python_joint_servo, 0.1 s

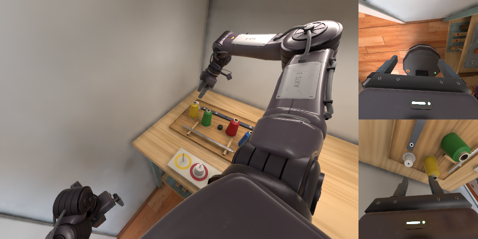R joints -25 116 3 72 -55 46 50, 486 -569 962, 26 27 -93, -71 71 1, 55. L joints -9 -5 -17 119 -20 -113 35, 365 84 771, 0 0 -100, 0 -100 0, 110. Torso joints 662. Base. Head -43 45. Camera 112 -58 1375, 51 -48 -71, -68 -73 0
right.servo_j([-0.434, 2.033, 0.051, 1.254, -0.965, 0.809, 0.866])
right.gripper.move(0.055)
left.servo_j([-0.158, -0.092, -0.303, 2.076, -0.351, -1.972, 0.612])
left.gripper.move(0.110)
torso.move(0.662)
base.move(0.000, 0.000, 0.000)
head.move(-0.752, 0.787)

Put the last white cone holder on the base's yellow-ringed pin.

right.servo_j([-0.597, 2.076, 0.126, 1.130, -0.887, 0.868, 0.924])
left.servo_j([-0.159, -0.093, -0.303, 2.077, -0.351, -1.973, 0.612])
head.move(-0.749, 0.785)
